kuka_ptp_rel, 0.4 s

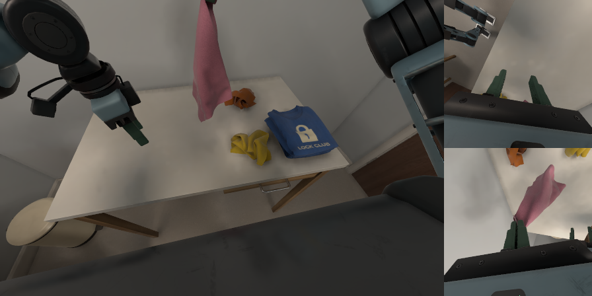R joints 133 17 -60 71 -103 99 142, 630 -79 1221, 47 23 -86, -88 5 -47, 2. L joints 141 37 -102 107 110 -82 -2, 472 137 1007, -1 -10 -100, 94 35 -4, 49. Torso joints 388. Base. Head -11 54. Camera 192 -14 1281, 57 -12 -81, -20 -98 0

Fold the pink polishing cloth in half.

R: PTP_REL {A1 -0.05, A2 0.07, A3 0.01, A4 -0.04, A5 0.01, A6 -0.04, A7 -0.10}
R: GRIP(2.6)
L: PTP_REL {A1 -0.03, A2 -0.14, A3 -0.01, A4 -0.14, A5 0.01, A6 -0.02, A7 0.00}
SET_base({forward -5.6, left 48.8, turn_left 0.09})
